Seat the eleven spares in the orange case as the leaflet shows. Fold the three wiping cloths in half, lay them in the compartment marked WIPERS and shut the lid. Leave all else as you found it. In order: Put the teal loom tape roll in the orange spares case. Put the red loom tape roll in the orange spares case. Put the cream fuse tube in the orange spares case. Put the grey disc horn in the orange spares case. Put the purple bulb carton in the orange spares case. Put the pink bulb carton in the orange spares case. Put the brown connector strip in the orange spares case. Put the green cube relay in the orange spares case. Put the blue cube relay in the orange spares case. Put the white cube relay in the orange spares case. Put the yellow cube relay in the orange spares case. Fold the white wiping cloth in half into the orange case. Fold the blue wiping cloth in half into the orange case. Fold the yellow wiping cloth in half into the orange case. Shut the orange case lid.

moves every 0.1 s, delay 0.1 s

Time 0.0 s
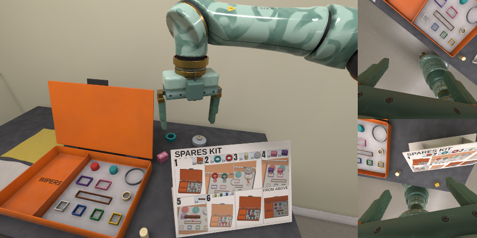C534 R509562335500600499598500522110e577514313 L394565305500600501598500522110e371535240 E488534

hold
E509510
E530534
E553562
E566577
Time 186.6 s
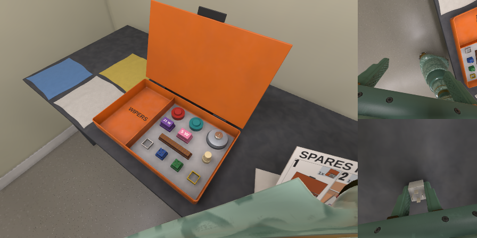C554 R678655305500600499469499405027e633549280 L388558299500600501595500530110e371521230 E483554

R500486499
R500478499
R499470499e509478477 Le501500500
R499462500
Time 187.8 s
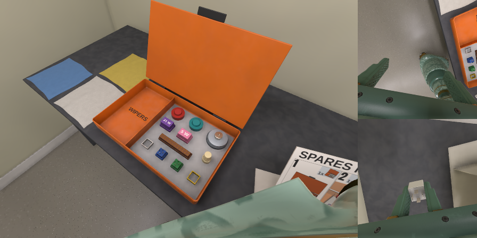C554 R673611306501600500468500405027e637520254 L388558299500600500595500530110e371521230 E483554

R468467503
R464473504
R460479506
R457486506
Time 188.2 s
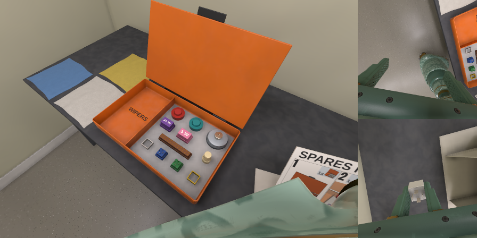C554 R660596308501600500468500405027e634510248 L388559299500600500595500530110e371521230 E483554

R455492506
R454495506e497495498
R454496506e499499500
R454496507
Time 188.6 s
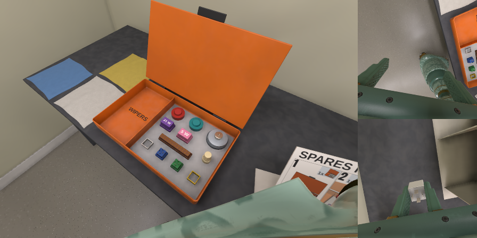C554 R640591310501600499468500405027e632505246 L388558299500600500595500530110e371521230 E483554

R454496507
R454497506
R454496506
R454496507
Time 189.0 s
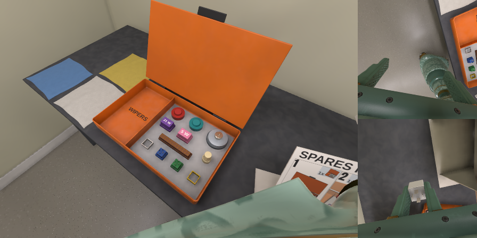C554 R620590313501600499468500405027e632504249 L388558299500600500595500530110e371521230 E483554

R454496507e505511518
R455496506
R455497506
R454500505500500501500
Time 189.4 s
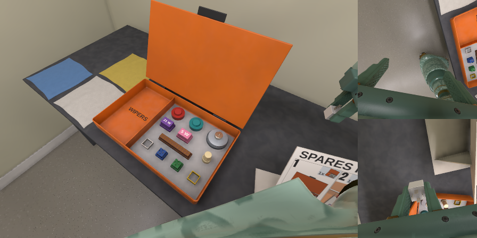C555 R600588316501600499468500405027e633507257 L388558299500600500595500530110e371521230 E483554

R454503505
R455506503500503501500e503543539
R456510502500506501500e500568543
R458513501500507501500e492591543
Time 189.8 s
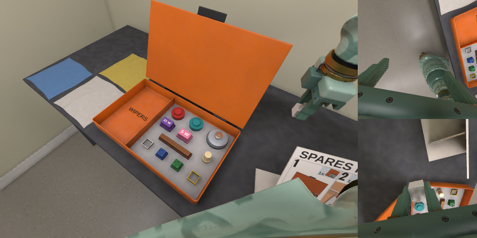C554 R580589318501600499466500406027e635521273 L388558299500600500595500530110e371521230 E483554

R459515500500507501500e480588540
R457516499500507500500e469567540
R456516499500507499500e467542538
R456516499500506500500e467523535
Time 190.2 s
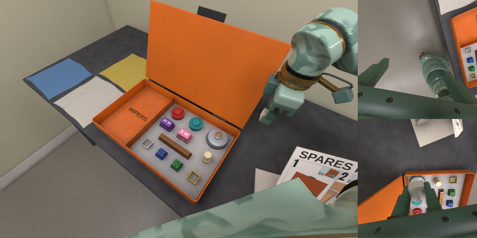C555 R561595318500600499456499410027e626556291 L388558299500600501595500530110e371521230 E483554

R457516499500506500500e468514532
R458516499500507501500e467510529
R457516500500507501500e466507528
R457516502500507501500e464504527
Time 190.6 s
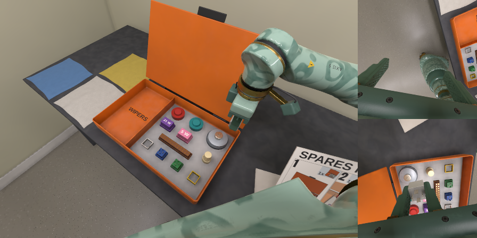C555 R542603317500600499447500415027e611564306 L388558299500600501595500530110e371521230 E483554

R457516503500506501500e463502524
R458516504500504501500e463500521
R458515505e462498519
R458515507e461498517
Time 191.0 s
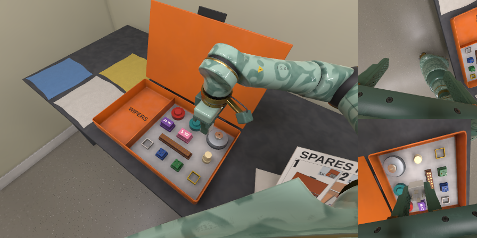C555 R523610319501600500440500420027e594564317 L388558299500600500595500530110e371521230 E483554

R458515509e461501513
R458515510e460500510
R458515509e460501507
R458515509
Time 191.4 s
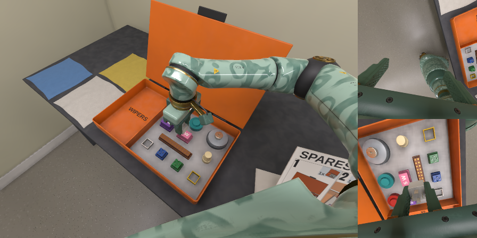C555 R504617322501600500439500420027e576564324 L388558299500600500595500530110e371521230 E483554

R458514510e460501503
R463513509e464499501
R470510507
R478508505
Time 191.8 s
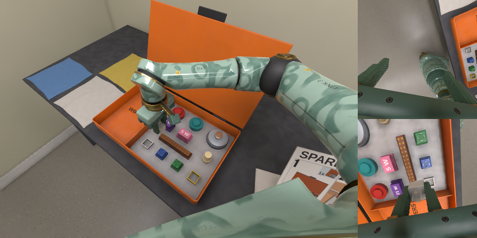C555 R486623326501600500439500420027e558564325 L388558299500600500595500530110e371521230 E483554

R484506503
R492504502
hold
R500500500
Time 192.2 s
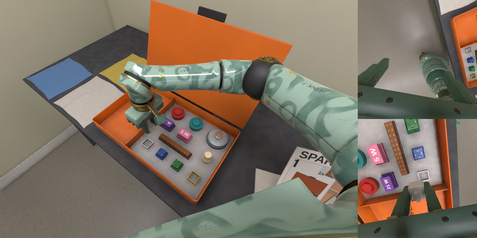C555 R478626328500600500440500420027e550565324 L388558299500600500595500530110e371521230 E483554

hold
hold
Re499491503
Re498480506
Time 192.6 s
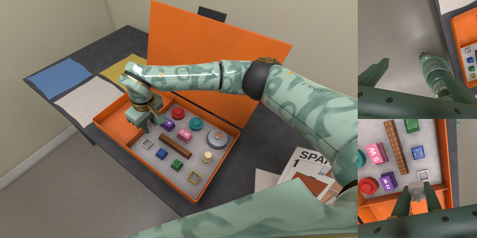C555 R478626328500600499439499420027e550565324 L388558299500600500595500530110e371521230 E483554

Re497474507
Re496472507
Re495474505
hold
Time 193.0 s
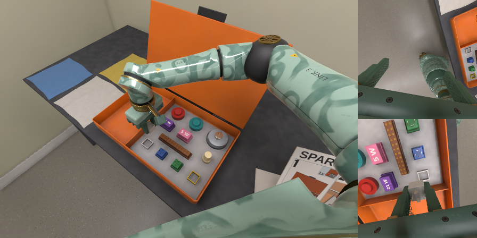C554 R478626328500600500439499420027e549555327 L388558299500600500595500530110e371521230 E483554

hold
hold
hold
R498504499
R495509499
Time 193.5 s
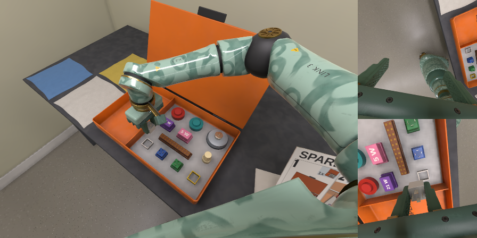C555 R478626328500600499439499420027e548551327 L388558299500600500595500530110e371521230 E483554

R491515499
R489520498
R490522498
R492523499
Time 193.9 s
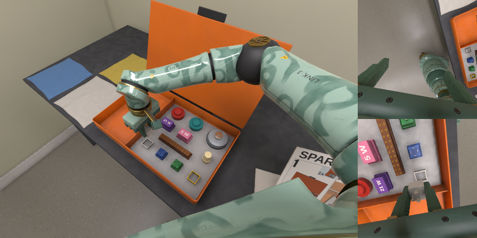C555 R474632328500600499439499420027e544556325 L388558299500600500595500530110e371521230 E483554

R495524499501500500500
R498523499
R500519500
R500513500
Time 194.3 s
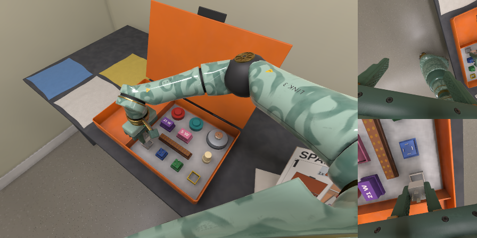C555 R472643327500600500439500420027e540562322 L388558299500600500595500530110e371521230 E483554

R500506499
R501501500
hold
hold
